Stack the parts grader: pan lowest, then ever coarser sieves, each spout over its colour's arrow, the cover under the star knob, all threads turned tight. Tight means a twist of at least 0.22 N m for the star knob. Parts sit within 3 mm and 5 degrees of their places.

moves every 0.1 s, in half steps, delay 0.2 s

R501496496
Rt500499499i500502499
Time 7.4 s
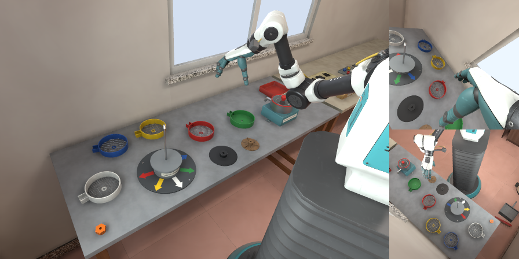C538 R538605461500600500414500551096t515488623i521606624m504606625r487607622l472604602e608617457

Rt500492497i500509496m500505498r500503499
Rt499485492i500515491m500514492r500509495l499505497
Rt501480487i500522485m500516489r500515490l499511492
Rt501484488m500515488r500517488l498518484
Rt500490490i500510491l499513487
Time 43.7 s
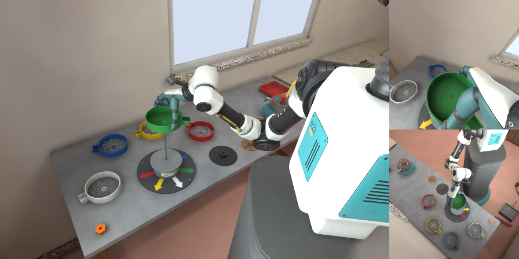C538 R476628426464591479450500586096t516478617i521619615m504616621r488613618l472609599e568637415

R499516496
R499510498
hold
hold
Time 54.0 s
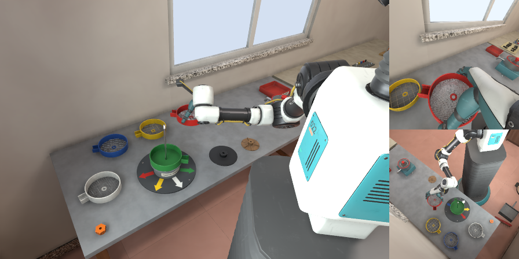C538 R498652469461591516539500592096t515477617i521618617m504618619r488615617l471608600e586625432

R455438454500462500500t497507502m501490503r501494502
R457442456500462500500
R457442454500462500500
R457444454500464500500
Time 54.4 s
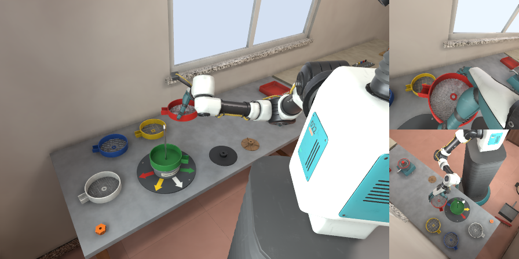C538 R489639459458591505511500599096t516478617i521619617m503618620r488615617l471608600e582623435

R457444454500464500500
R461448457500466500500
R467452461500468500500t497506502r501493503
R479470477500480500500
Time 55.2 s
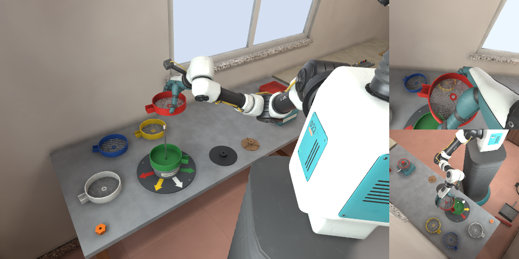C538 R478625448459591490477500597096t516477617i521618617m504618620r488615618l471608600e573622436

hold
hold
hold
hold
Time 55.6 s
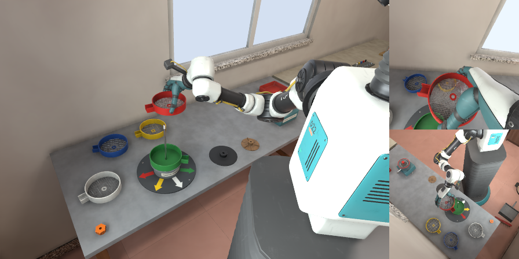C538 R478625447459591490477500597096t516477617i521618617m504618620r488614618l471608600e574622436

hold
R497498495
hold
Rt496507502m502490502r501491503
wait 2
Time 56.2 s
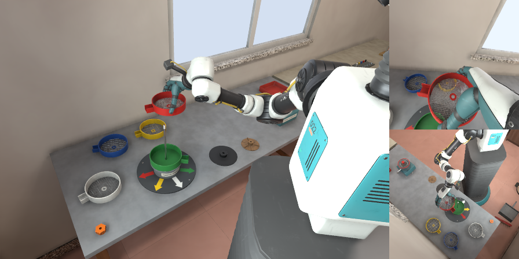C538 R478625447459591490477500597096t516477617i521618617m504618620r488614618l471608600e573623435

B500504500
B499516501
R498496492 B499531502
B499542503
B499543503
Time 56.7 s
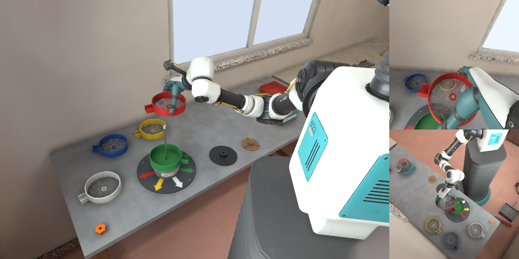C538 R478625446459591490477500597096t516477617i521618617m504618620r488614618l471608600e573623433

B498537503
B499523501
hold
hold
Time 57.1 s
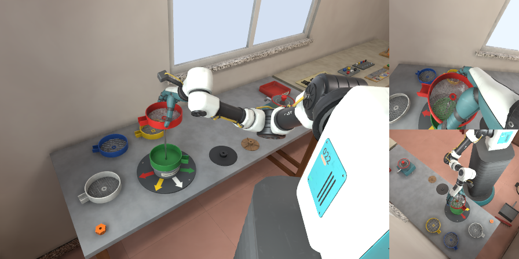C538 R475624424459591491476499597096t516477617i521618617m504617620r488614618l471608600e570624415

hold
hold
R498492484500500500500
hold
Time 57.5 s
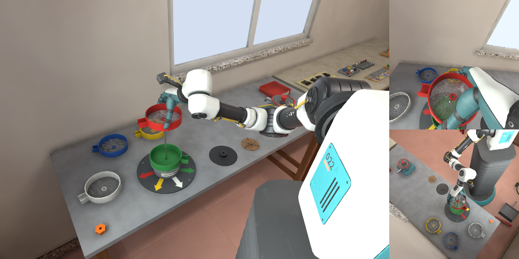C538 R475626427459591490476500597096t516477617i521618617m504617620r488614618l471608600e571622415

R497494490i499490504m501489503r502491503
hold
hold
hold
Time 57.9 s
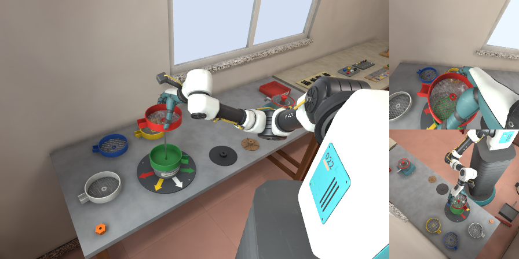C538 R475625424459591490476500597096t516477617i521618617m504617620r488614618l471608600e570623414

hold
R499506496
R499516498500502500500
R502514499
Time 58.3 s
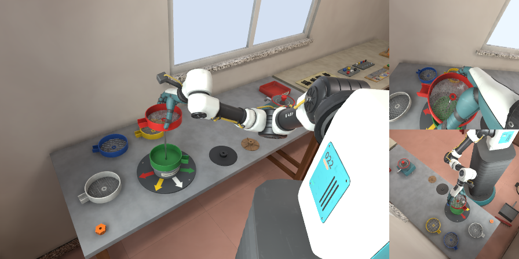C538 R475625425459591490476500597096t516477617i522618617m504617620r488614618l471608600e570623414

hold
R499498498
hold
hold
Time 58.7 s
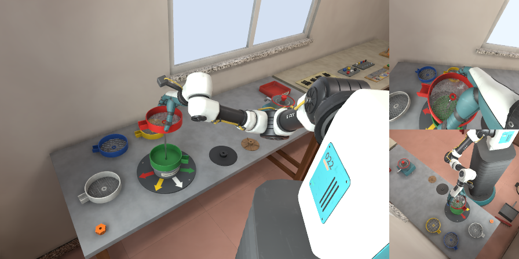C538 R476628426459591490477500597096t516477617i522618617m504617620r488614618l471608600e572623413

R497504495
R496514493
R496518493
R499516496
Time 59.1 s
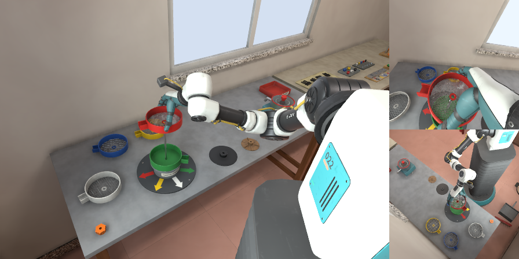C538 R475628426459591490477500597096t516477617i522618617m504617620r488614618l471608600e571624413

R499508498
R499502498
hold
hold
